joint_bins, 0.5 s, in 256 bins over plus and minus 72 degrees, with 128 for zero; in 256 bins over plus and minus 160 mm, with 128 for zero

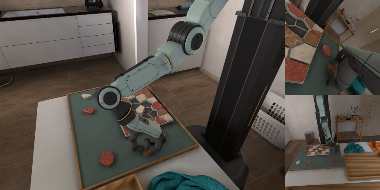R joints -14 37 40 28 -103 -153, 546 213 18, 6 21 -98, -96 28 0, 14, tips 23 32 129, 24 78 131, 8 53 86, -14 49 77. Torso joints 693. Base. Camera 713 590 554, -30 -77 -57, -93 37 -1

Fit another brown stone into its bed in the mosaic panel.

132 115 158 136 121 151 0 128 128 128 127 127 128 128 128 123 128 129 124 128 128 128 128
